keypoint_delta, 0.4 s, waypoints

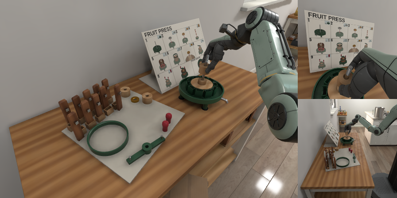R 252 346 683, -34 94 -3, -3 2 100, 26, tips 20 24 148, 20 85 150, 8 54 75, -13 52 67. Base. Camera 518, -1 61 79, 100 1 0

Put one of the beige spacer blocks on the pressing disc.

R500539499499500518500499486t502519496i503482496m500498502r500500500 B500500500
